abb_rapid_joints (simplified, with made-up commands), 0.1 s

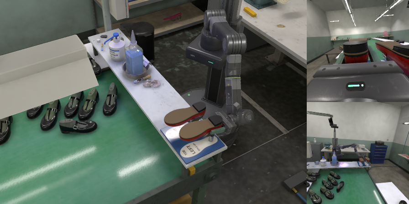R joints -38 82 55 -117 83 141, 765 340 119, 87 -44 21, -45 -89 1, 60. Torso joints 497. Base. Camera 1737 716 1243, -59 -42 -69, -57 82 -1
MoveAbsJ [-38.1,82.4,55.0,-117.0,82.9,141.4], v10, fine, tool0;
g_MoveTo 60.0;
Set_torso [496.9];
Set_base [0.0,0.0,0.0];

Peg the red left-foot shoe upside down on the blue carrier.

MoveAbsJ [-38.0,83.6,54.2,-117.5,83.4,141.9], v50, fine, tool0;
g_MoveTo 49.9;
Set_base [-0.1,-0.1,0.0];
